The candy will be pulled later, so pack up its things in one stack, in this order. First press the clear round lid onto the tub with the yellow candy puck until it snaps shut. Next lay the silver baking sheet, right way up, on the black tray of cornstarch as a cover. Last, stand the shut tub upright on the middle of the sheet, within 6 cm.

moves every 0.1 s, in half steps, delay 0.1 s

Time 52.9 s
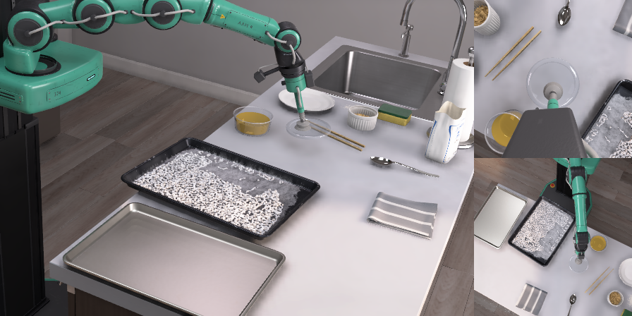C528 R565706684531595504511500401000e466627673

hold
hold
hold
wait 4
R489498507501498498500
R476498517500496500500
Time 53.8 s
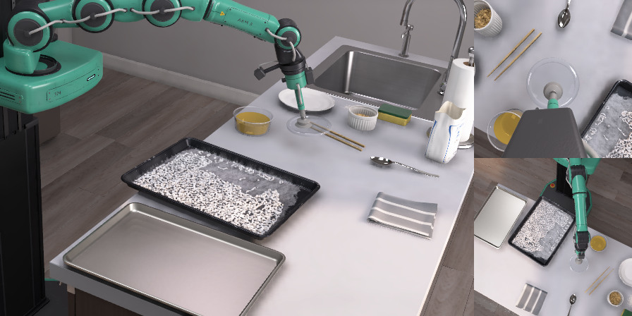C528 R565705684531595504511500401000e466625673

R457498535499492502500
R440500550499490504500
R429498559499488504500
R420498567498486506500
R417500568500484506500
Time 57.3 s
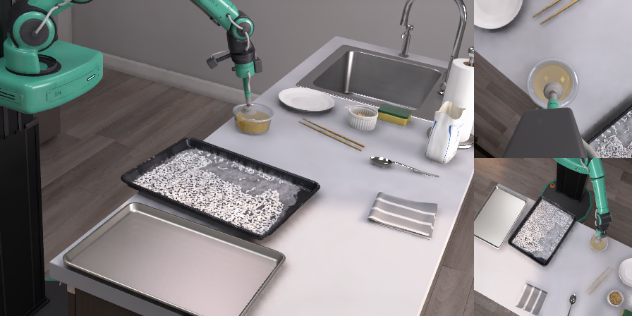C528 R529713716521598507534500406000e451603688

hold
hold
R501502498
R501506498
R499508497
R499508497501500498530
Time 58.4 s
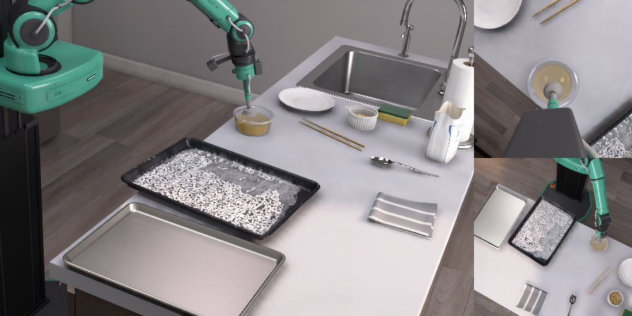C528 R529714716521597507534500406040e451604688

hold
R493484496
R488462492
R478438476500502500500
R470426455500506500500
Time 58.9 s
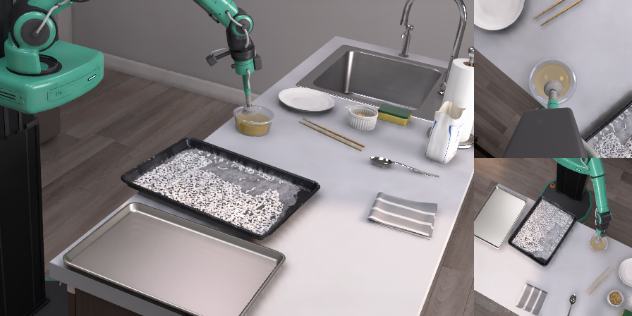C528 R528709715521597507534500406040e450601687

R468436429499512502500
R466462407499516504500
R468482397499520504500
R471492394499522504500
R473496393499522504500
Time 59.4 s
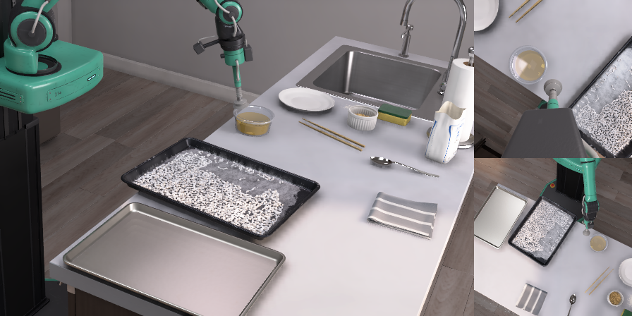C528 R519697692521598504520500402040e440587677

R471500392499522504500
R471500392499522504500
R471498392499524502500
R471498392499526502500
R469500392499526504500
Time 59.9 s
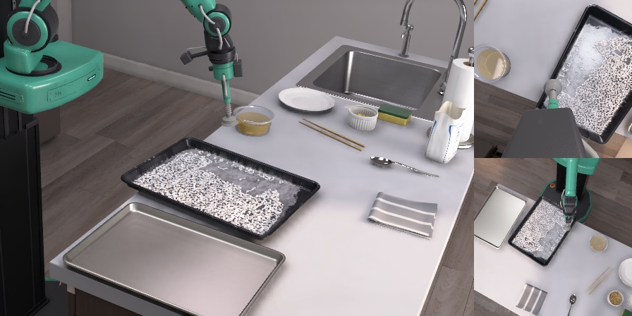C528 R511697659519598500496501400040e434582663

R471500392499526504500
R471498392499526504500
R471498392499526502500
R473498393497526501500
R471498392499526504500
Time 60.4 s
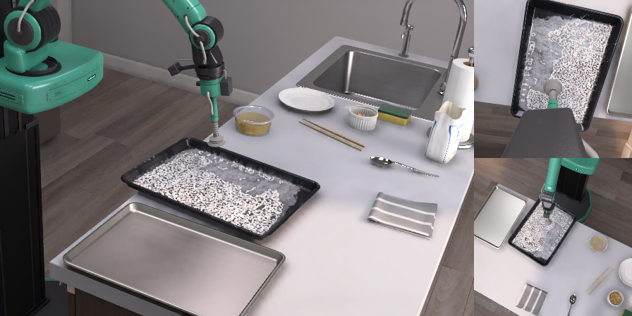C528 R504697630516599496471501404040e432581652

R471498392499526504500
R471500392499526502500
R471500394499526502500
R471498394499524502500
R471498392499524502500
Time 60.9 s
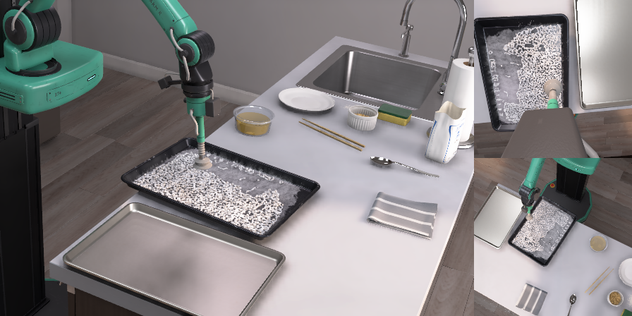C528 R497697604512599494451501413040e431584642

R471498392499524502500
R471500392499524502500
R469502392499522502500
R471504392499520502500
R474516397499520502500
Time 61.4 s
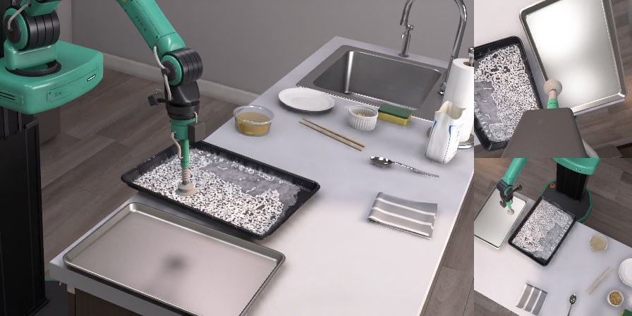C528 R489698574509599493433501426040e431590628

R477532402499518502500
R481554416500514500500
R488568433500510500500
R494562460498506499500
R499546483
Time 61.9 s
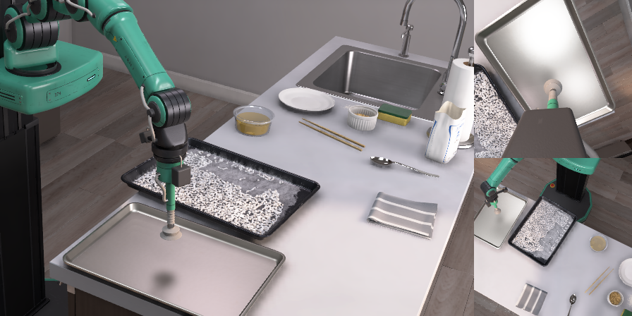C528 R484711551506600494424501435040e433607612

R501522496
hold
hold
R497498501
hold
hold
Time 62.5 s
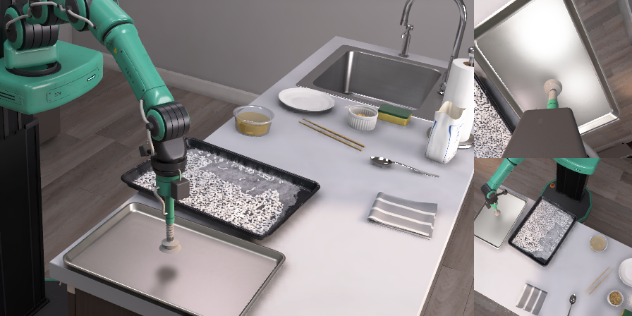C528 R485716550507599492423500436040e434611610

R497498501
R497498503
hold
R497498501
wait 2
R499512502
R499526504
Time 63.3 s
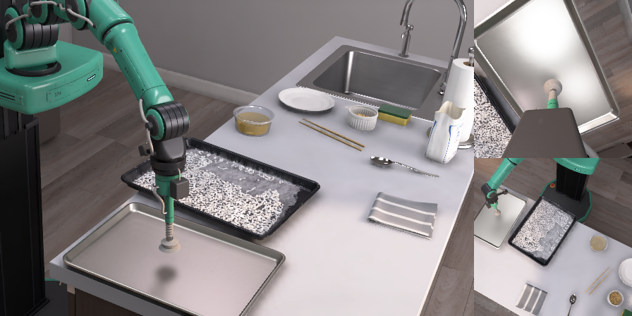C528 R484716550507599492423500436040e434611611

R499532502
R503530499
R501528498
R501520498
R499510497
